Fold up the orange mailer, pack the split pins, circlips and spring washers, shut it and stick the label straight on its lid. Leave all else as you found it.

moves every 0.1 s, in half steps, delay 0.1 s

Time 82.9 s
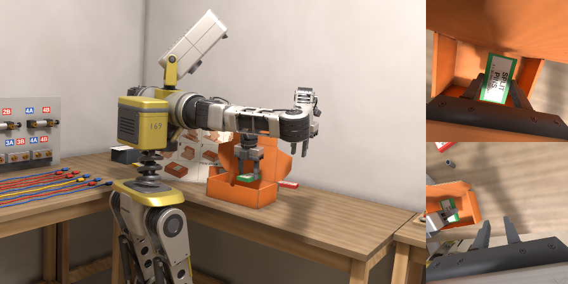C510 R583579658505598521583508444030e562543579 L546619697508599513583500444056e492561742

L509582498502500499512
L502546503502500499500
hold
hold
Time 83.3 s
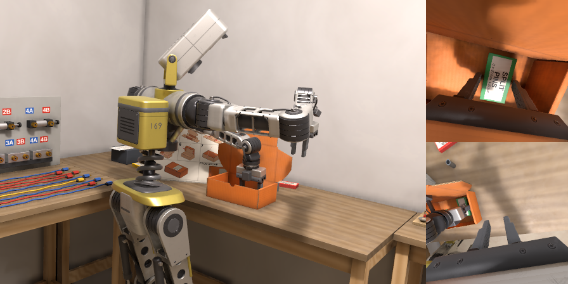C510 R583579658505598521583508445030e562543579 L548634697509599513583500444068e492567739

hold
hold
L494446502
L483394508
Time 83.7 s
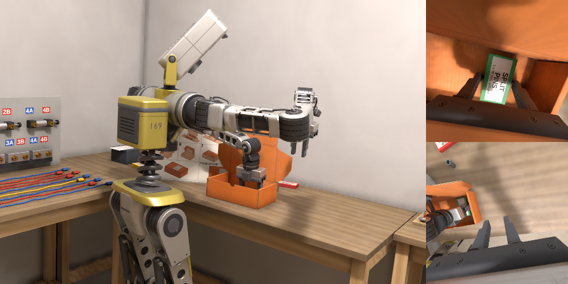C510 R583579658504598521583508444030e562543579 L547630697509599513583500444068e492565740

L463378521497498500500
L443392534496496501500
L422412550493494501500
L408432561493494501500e426482588
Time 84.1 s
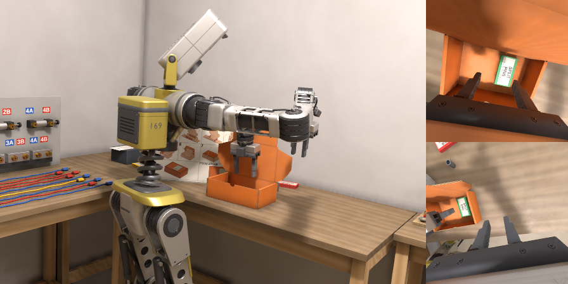C510 R583579658504598522583508445030e562543579 L536607703510599510584497446068e485554754

L400448570491492502500
L397458573490490500503
L395464577490490500500
L395468577491490502504
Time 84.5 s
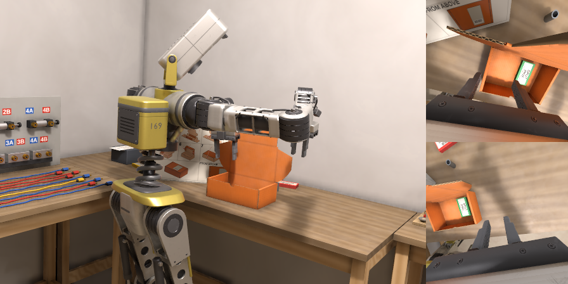C510 R583579658504598522583509445030e562543579 L515597719510599504587493451071e464552772

L395470577490490503500
L395472577488490501500
L393474578488488501500
L392474576490486503503
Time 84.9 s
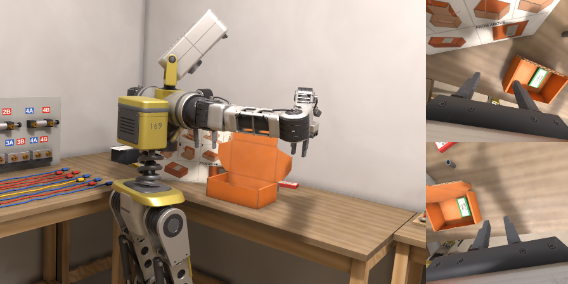C510 R583579658504598522583508445030e562543579 L493591735510599496591489459072e432550781

L390476573491486505500
L387478570492486503500
L382482564492486503500
L379486559494484502500
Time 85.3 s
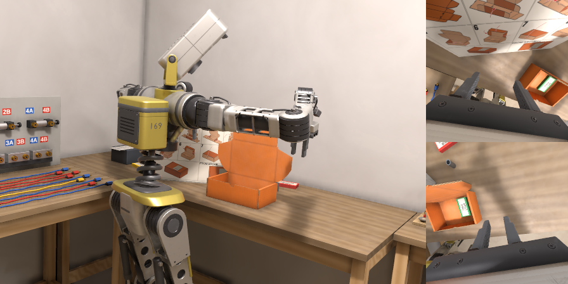C510 R583579658504598522583508445030e562543579 L467586751509599491595488471075e397546774

L379492556494482502500
L377498553495480504503
L378506552498478504500e397474385
L378512552498478504500e420480387
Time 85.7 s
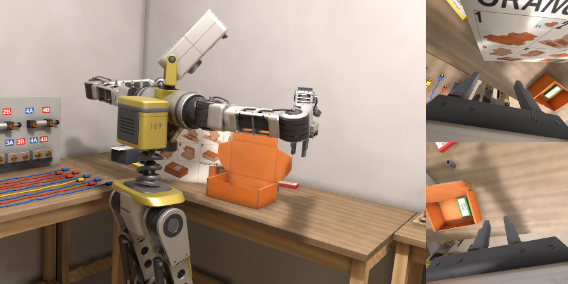C510 R583579658504598522583508445030e562543579 L444585761509599489598489484078e369538751

L382522554498474504500e444486402
L386532558498470504500e463484420
L398546567496466505500e482488454
L412560576496460505500e496492485
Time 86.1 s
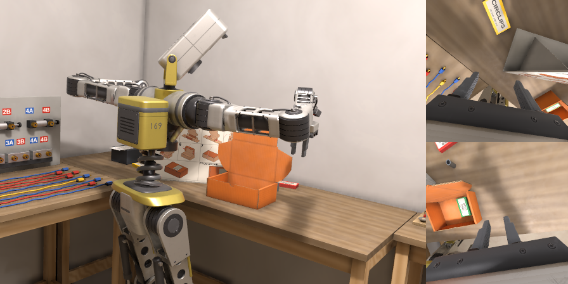C510 R583579658505598522583508445030e562543579 L420592774510599489599491505078e360535734

L442574585498452507500e510506525
L471584593496448508500
L504588596496446508500
L526588592496446508500
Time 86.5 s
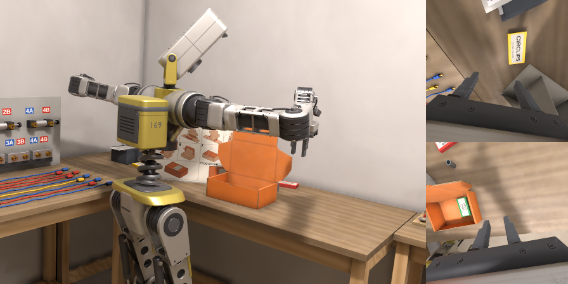C510 R583579658505598521583508444030e562542579 L412609793509599488591496541078e364537744

L535570574498454507500
L532550551498468504500
L521526527501482502500
L510510510
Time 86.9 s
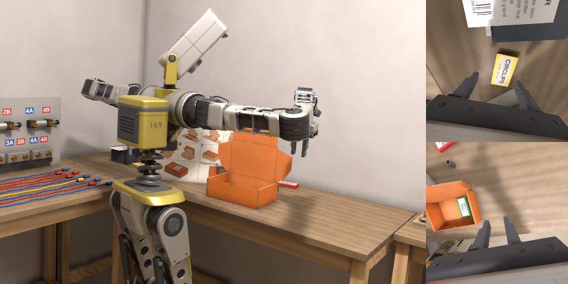C510 R583579658505598521583508444030e562542579 L418620804509599489578500562078e373541756

hold
hold
hold
hold
L511534504
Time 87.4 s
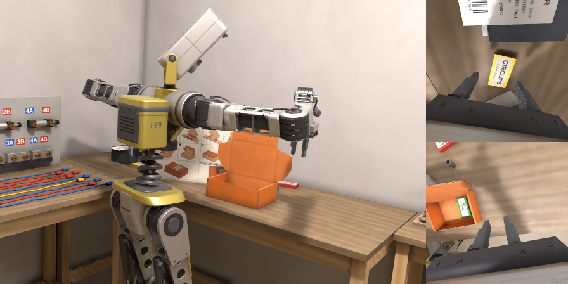C510 R583579658505598521583508444030e562542579 L418620804509599490578500562078e373541756

L519566505500500500497
L516572505
L507554502
L500530500
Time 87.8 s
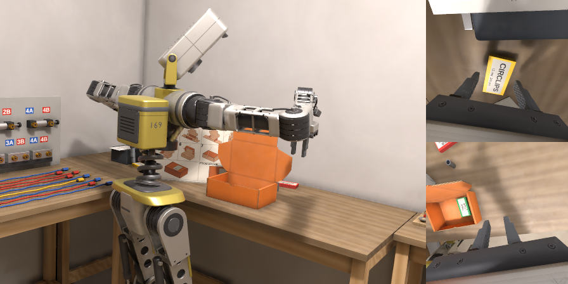C510 R583579659505598521583508445030e562542579 L421632805509599489578500562075e378543761

hold
hold
L500500500500500500478
hold
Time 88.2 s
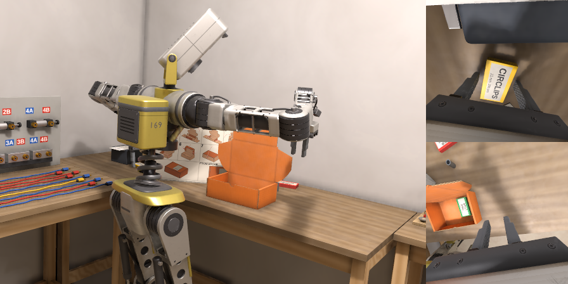C510 R583579658505598521583508444030e562542579 L421635805509599489578500562074e379543762

hold
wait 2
L500500500500500500497
L499492498
L495458496
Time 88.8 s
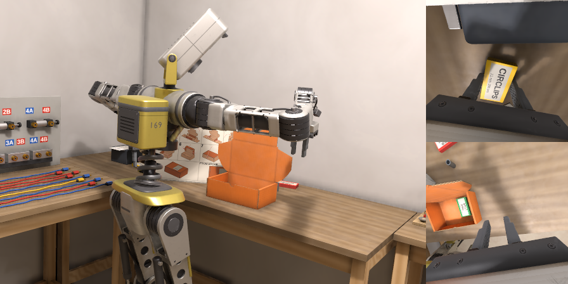C510 R583579658505598521583508444030e562542579 L421634805509599489578500563056e378543761

L491426495
L492440496e477494477
L498476497
L500498500
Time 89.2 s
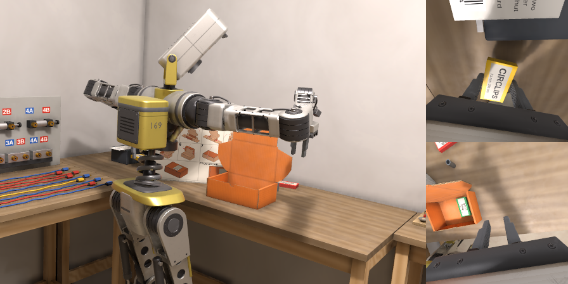C510 R583579658505598522583508444030e562543579 L420624804509599490578500562056e374542757

hold
hold
hold
L475462468
L452424436
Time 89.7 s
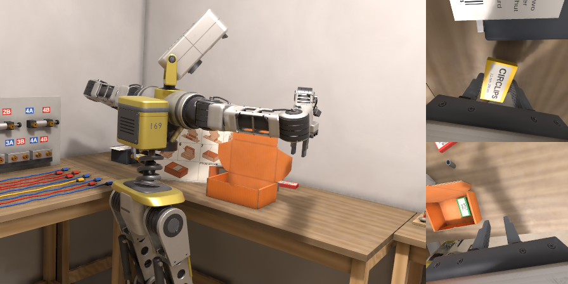C510 R583579659505598521583508444030e562543579 L419623804509599489578500562056e372540755

L455404413499498498500
L480404409497496500500e451478411
L514408411498496501500
L541412412498494501500
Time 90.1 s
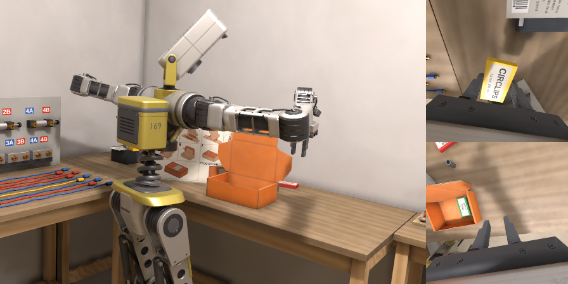C510 R583579658505598521583508444030e562543579 L412603786509599490577500564056e361535736

L566420416497492500500
L585430421497492500500
L602442429497492500500e521512550
L609452435497492500500e541522582
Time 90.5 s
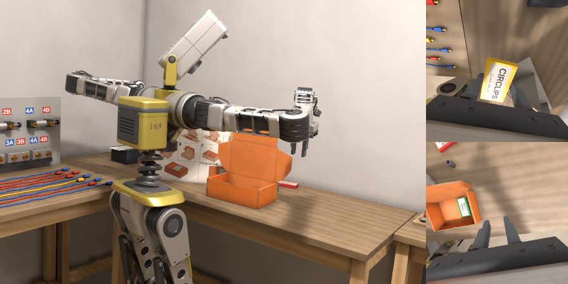C510 R583579658505598521583508444030e562543579 L430586767509599490573501569056e362534738

L616460440497492500500
L621470441497492500500
L624480441497492500500
L624488441498492501500
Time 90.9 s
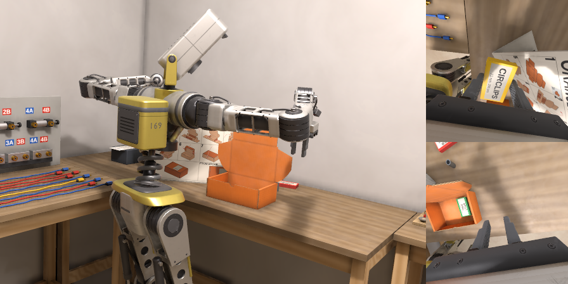C510 R583579658505598521583508444030e562542579 L451580756509599489569502572056e379541762

L620498437500490500500
L618504433499490498500e663530576
L614510429499492498500e665524552
L612516426500492497500e669522528
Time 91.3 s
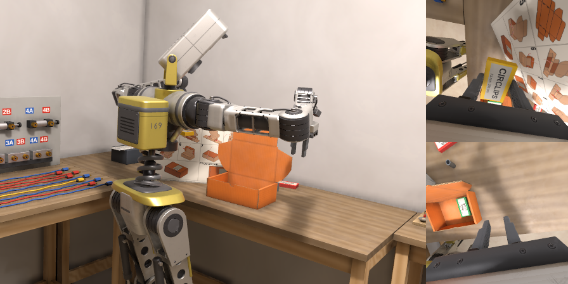C510 R583579658505598521583508444030e562543579 L476580743509599489564503576056e414548780

L608524421500492497500e663522507
L605530420502492499500e651516492
L603538420500492500500e641516476
L600548420500494497500
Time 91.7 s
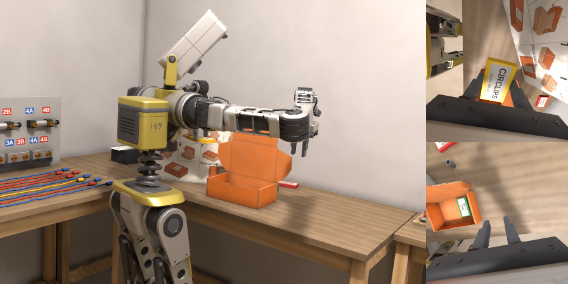C510 R583579658505598521583508444030e562542579 L499585726510599491560501580056e448552778

L593564428500494497500
L585576434500496497500
L572596446500496497500
L558612460
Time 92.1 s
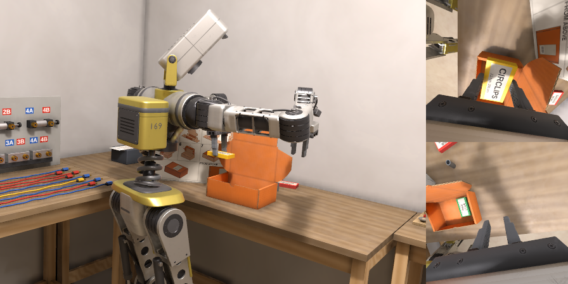C510 R583579658505598521583508444030e562543579 L518599711511599492557501582056e468560768

L538626478
L523628490
L510612497
L504586502502500499512
